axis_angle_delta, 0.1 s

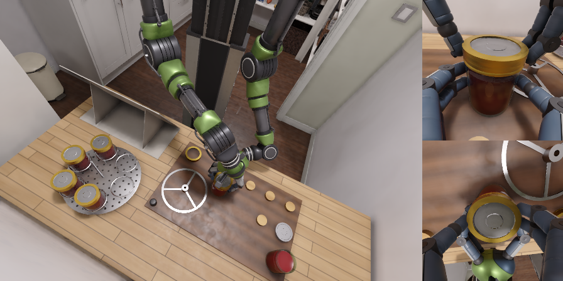R 393 195 107, 0 0 -100, -26 -97 0, 63, tips 0 -40 145, 12 40 146, -12 41 147. L 381 197 63, 91 -35 -21, -35 -94 0, 64, tips 0 40 145, 12 -41 147, -12 -41 147. Base. Camera 703 122 800, -56 -2 -83, -26 95 15

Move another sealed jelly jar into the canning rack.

right position: 0.0 0.1 -0.2; rotation: 0.33 0.28 -0.90 1.1; gripper: 4.8; thumb: 0.0 2.8 -0.7; index: 0.0 -2.4 -0.4; middle: 0.0 -2.5 -0.5
left position: 0.0 0.0 0.0; rotation: 0.01 -0.10 1.00 0.8; gripper: 6.3; thumb: 0.0 0.1 0.0; index: 0.0 -0.1 0.0; middle: 0.0 -0.1 0.0
base: 0.0 0.0 0.0
